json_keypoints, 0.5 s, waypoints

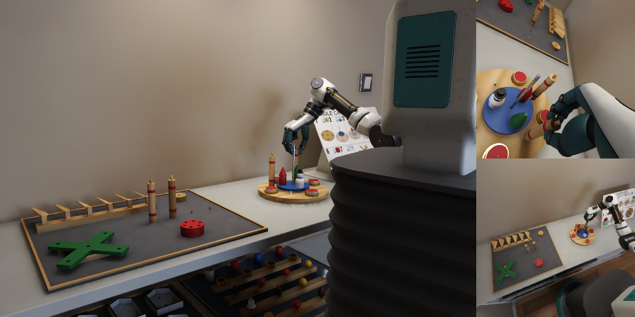R 551 -312 957, 1 3 -100, 51 86 3, 12, tips 16 33 124, 24 60 125, 6 59 126, -10 43 56, -22 42 51. Base. Camera -259 782 1205, 70 -69 -20, -70 -71 0
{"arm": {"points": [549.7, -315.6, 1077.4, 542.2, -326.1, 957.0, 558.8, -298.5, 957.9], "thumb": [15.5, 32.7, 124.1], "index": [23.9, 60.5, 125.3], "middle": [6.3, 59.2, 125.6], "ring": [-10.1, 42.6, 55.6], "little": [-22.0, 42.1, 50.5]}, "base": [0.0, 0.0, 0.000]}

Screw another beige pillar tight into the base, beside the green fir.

{"arm": {"points": [550.9, -315.2, 1072.0, 545.8, -321.1, 951.8, 556.0, -303.9, 952.2], "thumb": [15.5, 42.5, 121.2], "index": [22.9, 55.6, 123.9], "middle": [6.0, 53.4, 123.3], "ring": [-10.5, 42.3, 56.0], "little": [-21.4, 41.3, 51.0]}, "base": [-0.1, 0.1, 0.000]}
